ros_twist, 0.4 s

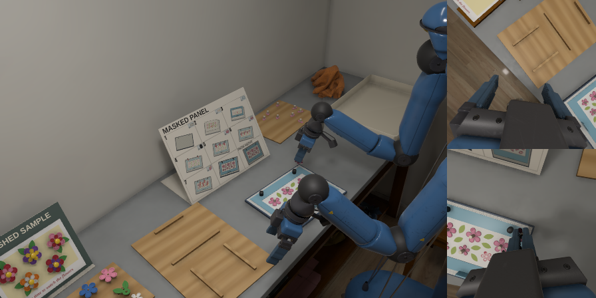R 463 -286 71, 30 -7 -95, -23 -97 0, 8. L 546 263 182, 42 2 -91, 5 -100 0, 94. Base. Camera 536 1093 1107, 13 -80 -59, -99 -12 -4

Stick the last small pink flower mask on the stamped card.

right_twist: {linear: {x: -0.052, y: 0.224, z: -0.015}, angular: {x: 0.01, y: 0.00, z: -0.48}}
right_gripper: {position: 0.000}
left_twist: {linear: {x: 0.000, y: 0.000, z: 0.000}, angular: {x: 0.00, y: 0.00, z: 0.00}}
left_gripper: {position: 0.094}
cmd_vel: {linear: {x: 0.000, y: 0.000}, angular: {z: 0.000}}
